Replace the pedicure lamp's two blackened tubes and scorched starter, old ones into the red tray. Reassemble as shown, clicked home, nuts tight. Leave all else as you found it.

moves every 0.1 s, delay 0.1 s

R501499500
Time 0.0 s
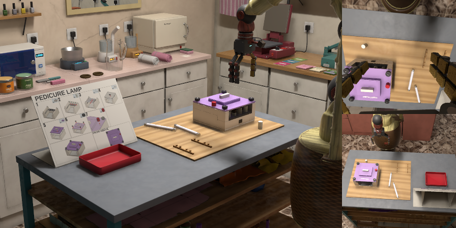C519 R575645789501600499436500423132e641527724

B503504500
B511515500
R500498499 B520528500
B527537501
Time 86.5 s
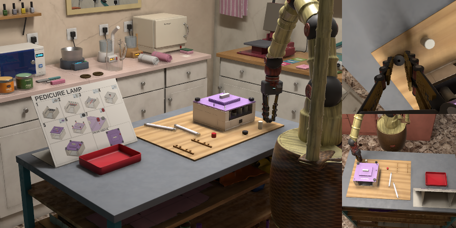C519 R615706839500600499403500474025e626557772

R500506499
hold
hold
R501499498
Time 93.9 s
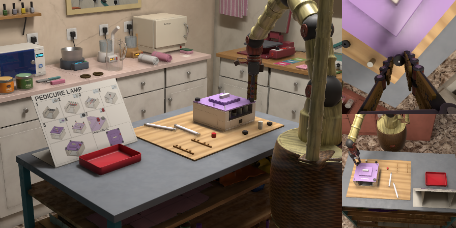C519 R595682852500600500502500600025e618552769

R500496497500438500500
R500496496500438500500
R500496496500438499500
R500496496500437499500
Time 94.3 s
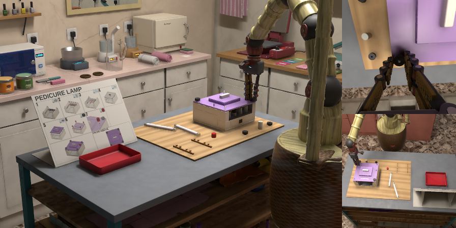C519 R595682853500600501418500558025e619551769

R500496495499437499500
R501496496499438499500
R501496497499438499500
R501496497500438498500
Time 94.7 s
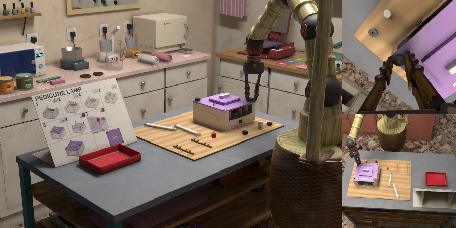C519 R594682852499600501401499485025e619551768

R502496497500438498500
R502496497500438498500
R502496497500438498500
R502496497500437498500
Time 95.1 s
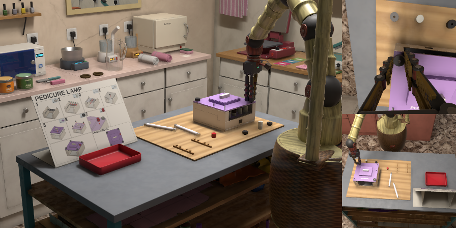C519 R594682852499600500447500415025e619551769

R503496498500437499500
R503496498501438499500
R503496498501438499500
R503496499501438498500
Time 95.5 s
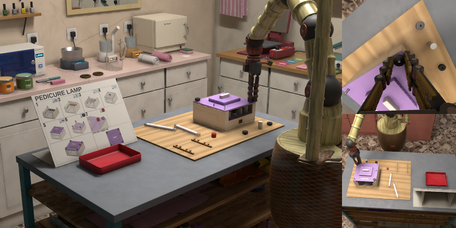C519 R594682852499600500530500405025e619552769

R503496499501440498500
R503496499501450499500
R503496499501463499510
R502496500501479499500
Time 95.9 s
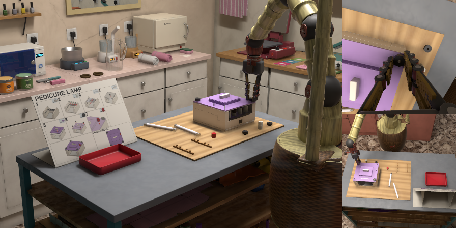C519 R594682852499600499592500461025e619552769

hold
R502496500
hold
hold
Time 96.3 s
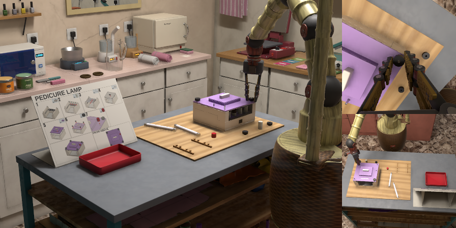C519 R595682852500600500596500473031e619552769

hold
hold
hold
hold
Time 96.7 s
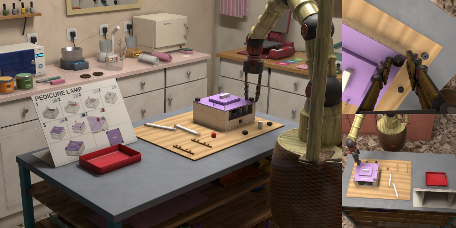C519 R595682852500600500596500473035e619551769

hold
R501498498500512500500
R500498498500526500500
R500498499500542501500
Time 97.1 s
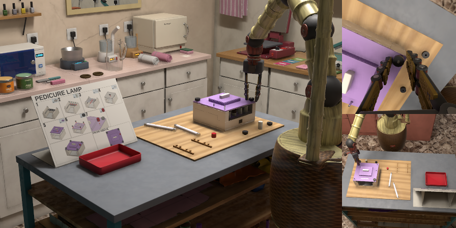C519 R595682852500600500590500457035e619551769

R500498499500553501500
R501499499500560501500
R500499498500562500500
R500498498500562500500
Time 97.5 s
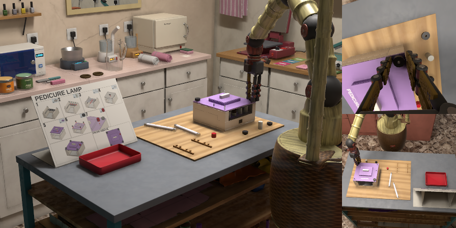C519 R595682852500600500533500406035e619552769

R500497498500561500500
R500498499500561501500
R500498499500562501500
R501498499500562501500
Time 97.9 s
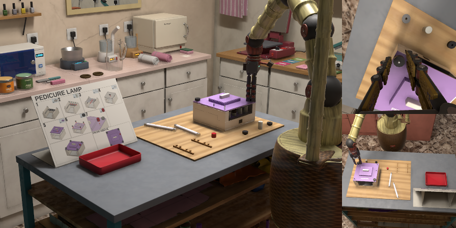C519 R595682852500600500449500414035e618552769

R501498498500561501500
R500498498500561501500
R500498498500562500500
R500498499500562500500
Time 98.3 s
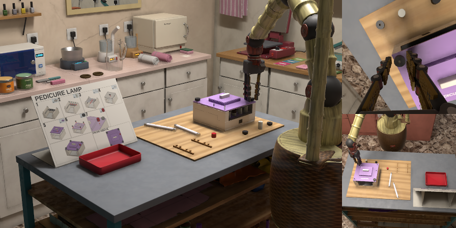C519 R595682852500600500404500472035e619551769

R500499498500561501500
R500498499500561501500
R501498498500562501500
R500498499500562501500
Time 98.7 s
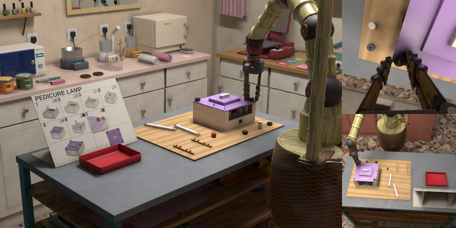C519 R595682852500600500423500564035e619552769

R500498498500561501500
R500498499500561501500
R500498498500562501500
R500498498500562500500
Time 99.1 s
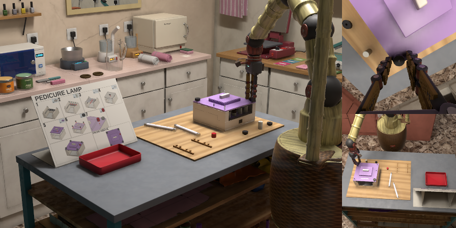C519 R595682852500600500499500600035e619552769

R500498498500559500500
R500498499500549500500
R500498499500537501483
R500498499500520501500
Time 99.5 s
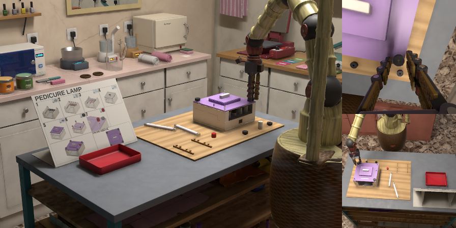C519 R595682852500600500564500577035e619552769

R501498498500507500500
hold
R500498499
hold
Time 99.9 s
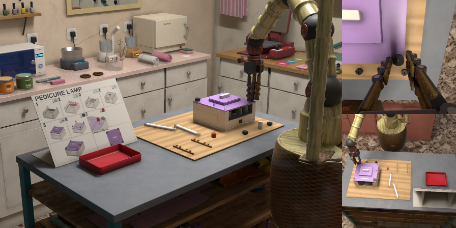C519 R595682852500600499569501573027e619552769

R500498500501500500500
hold
R500498500501498500500
R500498500501488500504
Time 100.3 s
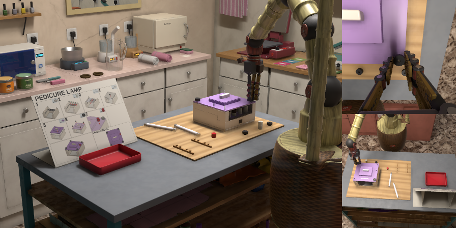C519 R595682852500600499568500573025e619552769

R500498500501475500500
R500498500501458500500
R500498500501446500500
R500498500501439499500
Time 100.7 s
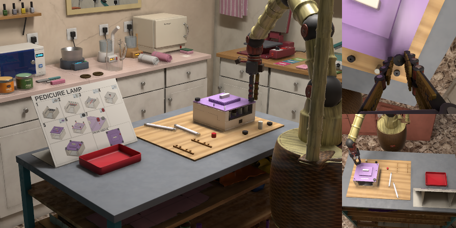C519 R595682852500600499523501597025e619552769

R500498499501438499500
R500498499501438500500
R500498498500439500500
R500498498500438500500
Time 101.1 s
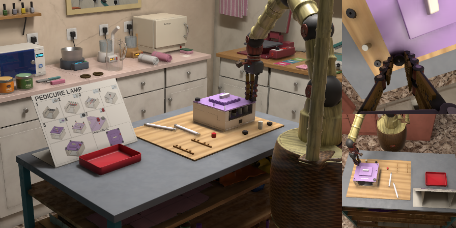C519 R595682852500600500440500580025e619552769

R500498498501438500500
R500498498500438500500
R500498497500439499500
R501498497500439499500
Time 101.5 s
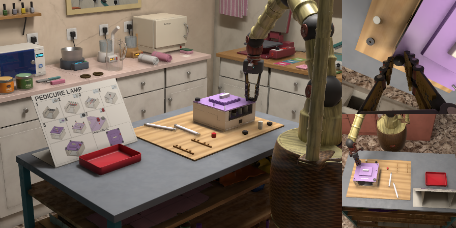C519 R595682852500600500401500517025e619552769

R501498497500438499500
R501498497500438499500
R502498497500438499500
R502498497500439498500
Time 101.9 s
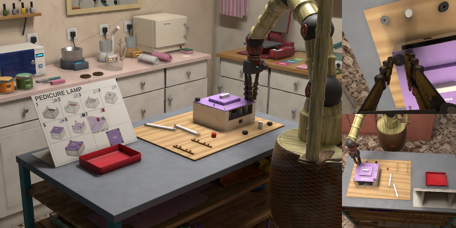C519 R594682852499600500423499436025e619551769

R502498497500439498500
R502498497501438498500
R503498498501438499500
R503498498501438499500
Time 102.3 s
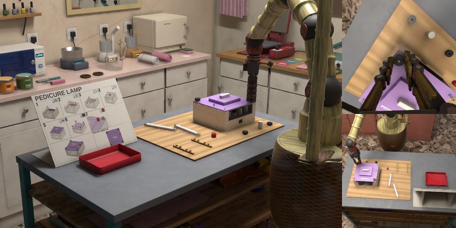C519 R594682852499600500499500400025e619551769

R503498498501438498500
R503498499501438498500
R503498499501441499500
R503498499500451499500
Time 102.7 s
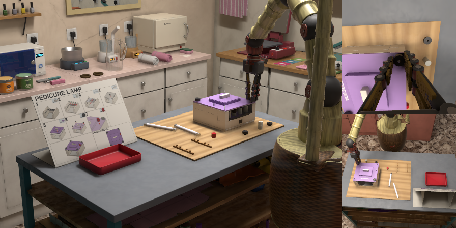C519 R594682852499600500576500435025e619551769

R502498500500463499510
R502498500501480499500
R502498500501493499500
hold
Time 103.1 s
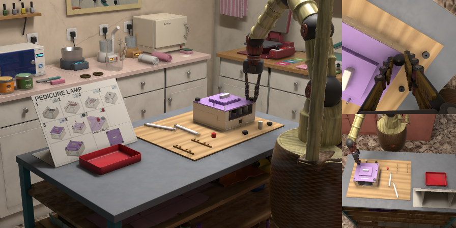C519 R594682852500600500596500473026e619552769

hold
hold
R500497498500500500500
hold
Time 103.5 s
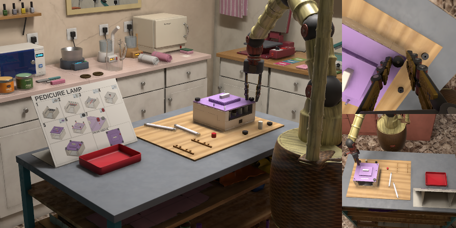C519 R595682852500600500596500473035e619552769

R500498498
hold
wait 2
R500498499500512500500
R500498499500526500500
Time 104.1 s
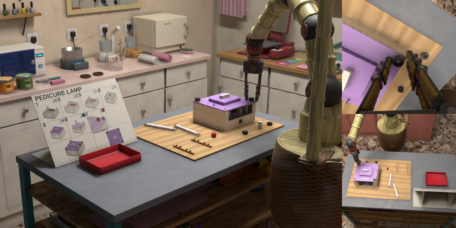C519 R595682852500600500596500473035e619552769

R500498499501542500500
R500498498501554500500
R500498498500560501500
R500498498500562501500
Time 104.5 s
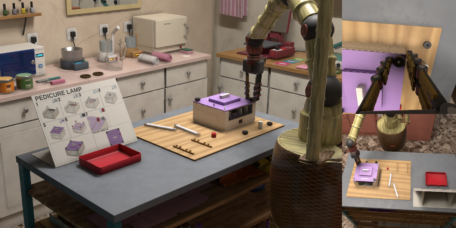C519 R595682852500600500569500428035e618551769

R501498499500562501500
R500498499500561500500
R500498498500561501500
R500498498500562501500
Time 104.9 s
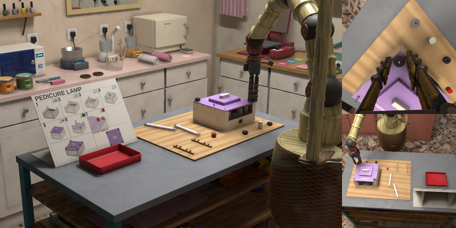C519 R595682852500600500480500402035e618552769

R501498498500562501500
R501498499499561500500
R500499499499561500500
R500498499500562501500
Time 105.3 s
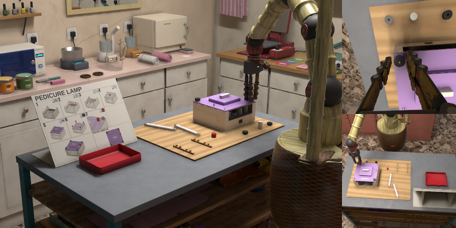C519 R595682852500600500418500443035e619552769

R500498498501562501500
R500497498500562501500
R500498498500561500500
R500498499500561500500
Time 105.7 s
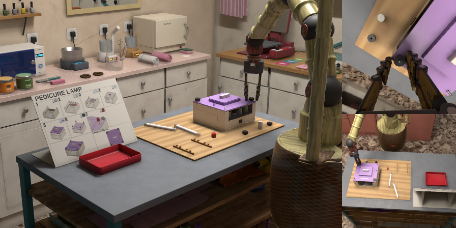C519 R595682852500600500403500526035e619551769

R500499499500561501500
R500498499500562501500
R501498498500562501500
R500498498500562500500
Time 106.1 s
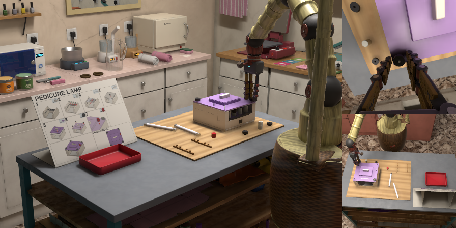C519 R595682852500600500457500590035e619552769

R500498498500561500500
R500498499500559501500
R500498499501549501500
R501498498500537500483
